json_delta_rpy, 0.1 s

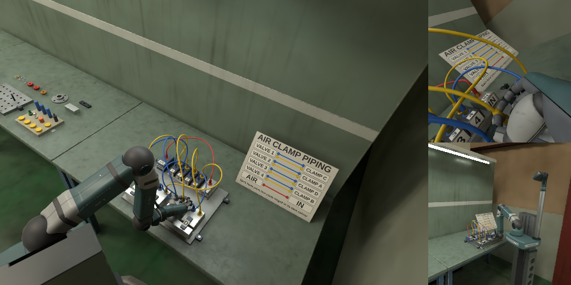R 105 -515 83, 61 -73 -31, -78 -63 -4, 0, tips 17 35 106, 19 56 109, 6 45 62. Base. Camera -505 -118 1156, 54 -48 -70, -59 -80 9

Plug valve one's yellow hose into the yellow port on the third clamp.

{}
